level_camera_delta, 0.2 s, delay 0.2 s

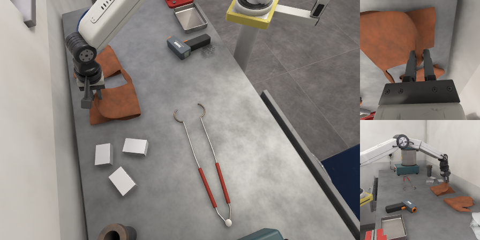R -305 512 356, -23 97 -7, -93 -24 -26, 12. Camera 753, -6 89 45, 100 7 0

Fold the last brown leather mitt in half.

R471538493499500504516
